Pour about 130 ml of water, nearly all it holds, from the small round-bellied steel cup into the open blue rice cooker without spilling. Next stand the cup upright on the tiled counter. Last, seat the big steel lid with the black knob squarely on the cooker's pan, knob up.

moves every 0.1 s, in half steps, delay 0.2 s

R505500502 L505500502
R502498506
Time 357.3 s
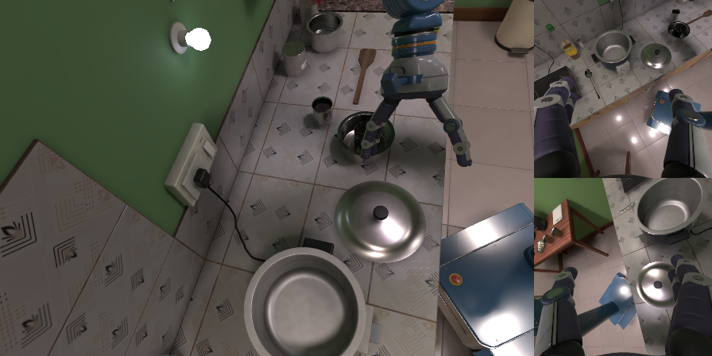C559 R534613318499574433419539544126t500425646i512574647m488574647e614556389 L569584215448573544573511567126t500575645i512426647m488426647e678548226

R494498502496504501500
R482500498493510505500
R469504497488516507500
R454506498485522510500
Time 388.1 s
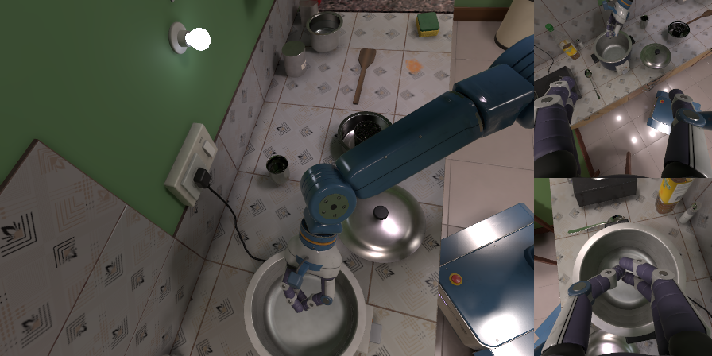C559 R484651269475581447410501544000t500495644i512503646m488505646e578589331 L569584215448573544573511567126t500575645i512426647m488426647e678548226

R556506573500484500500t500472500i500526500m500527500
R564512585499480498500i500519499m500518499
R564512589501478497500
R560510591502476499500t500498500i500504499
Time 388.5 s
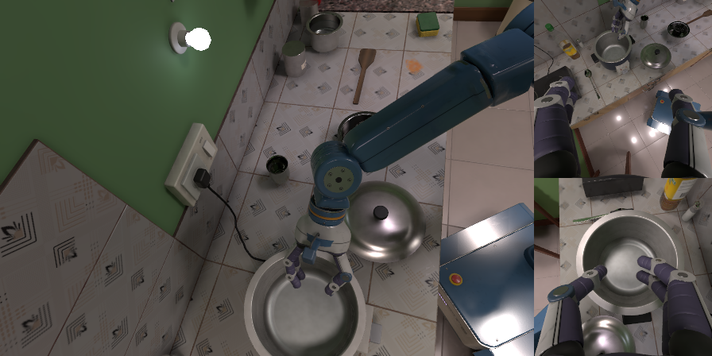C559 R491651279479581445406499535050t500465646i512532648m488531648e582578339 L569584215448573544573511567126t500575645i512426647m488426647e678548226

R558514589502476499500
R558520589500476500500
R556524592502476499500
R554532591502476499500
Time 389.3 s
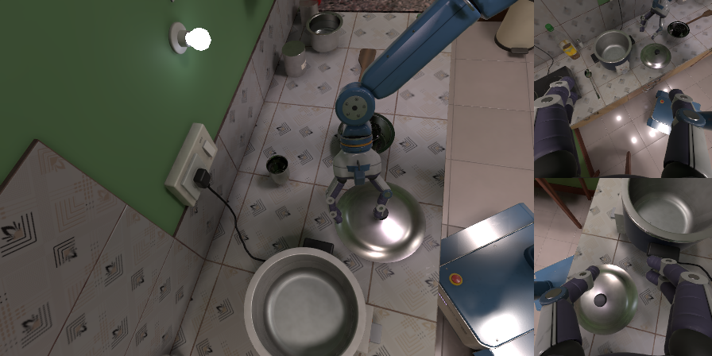C559 R517661316500580440400500500065t500458646i512540647m488540647e587571374 L569584215448573544573511567126t500575645i512426647m488426647e678548226

R550564575504480499500
R545562562504484499500
R540558549504488499500
R529544536502492499500
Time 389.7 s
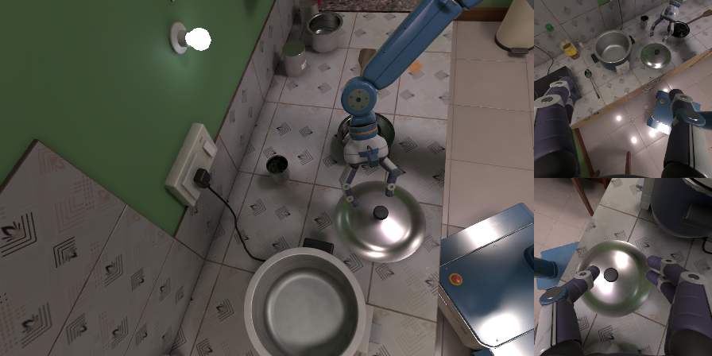C559 R526672329508580441401500486065t500458646i512540647m488540647e587579390 L569584215448573544573511567126t500575645i512426647m488426647e678548226

R522530524502494499500
R514512514
hold
R507496508
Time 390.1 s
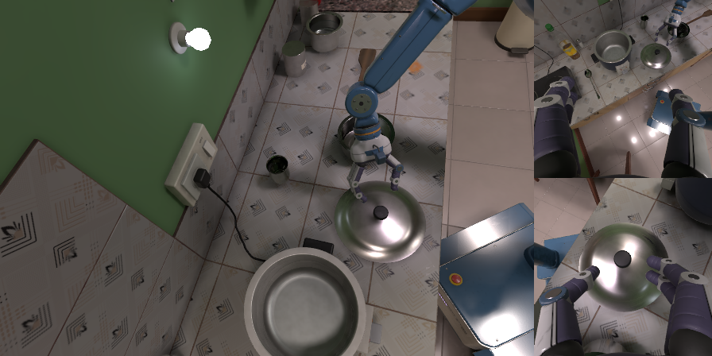C559 R532684337514580442403500477065t500458646i512540647m488540647e586585397 L569584215448573544573511567126t500575645i512426647m488426647e678548226

hold
hold
hold
R507498506
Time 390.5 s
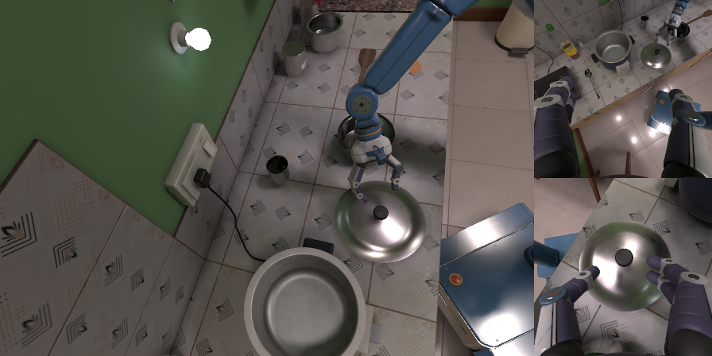C559 R533685338514581443403500476065t500458646i512540647m488540647e586585397 L569584215448573544573511567126t500575645i512426647m488426647e678548226

hold
hold
R507496506
hold
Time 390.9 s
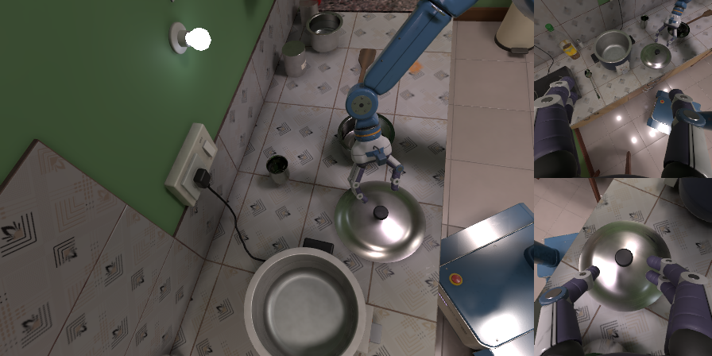C559 R533686338514581443403500476065t500458646i512540647m488540647e586585396 L569584215448573544573511567126t500575645i512426647m488426647e678548226

hold
R509510501t500503500i500498500m500498500
R510524492t500512498i500491499m500491499
R510534486t500504500i500497500m500497500
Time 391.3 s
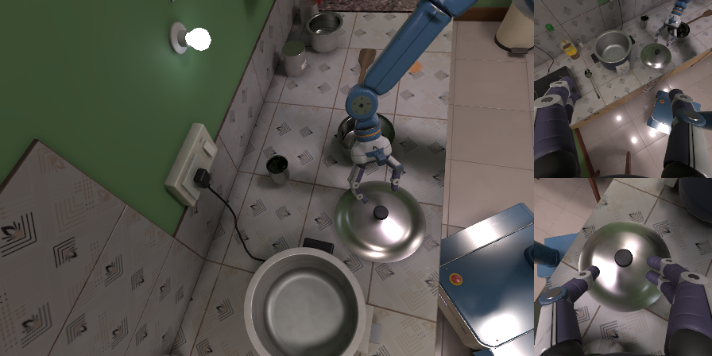C559 R532685338514581443403500476065t500458646i512540647m488540647e586585396 L569584215448573544573511567126t500575645i512426647m488426647e678548226

R511536483t500514497i500488498m500488498
R511536483t500497500i500501500m500501500
R510534486t500496501
R509526490
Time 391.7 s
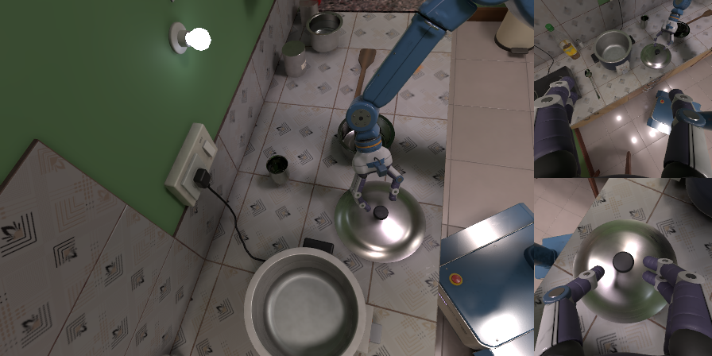C559 R533693333515581443403501476050t500467645i512534646m488534646e581586390 L569584215448573544573511567126t500575645i512426647m488426647e678548226

R507516495t500497501
R506506500
hold
hold
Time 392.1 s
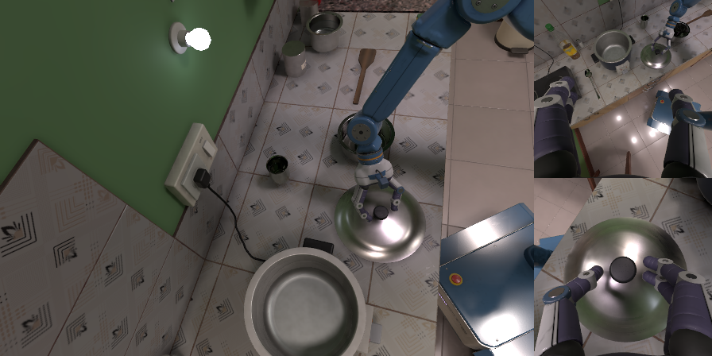C559 R534699330515581443403500476055t500463646i512536646m488536646e578589384 L569584215448573544573511567126t500575645i512426647m488426647e678548226

hold
hold
hold
R505496509
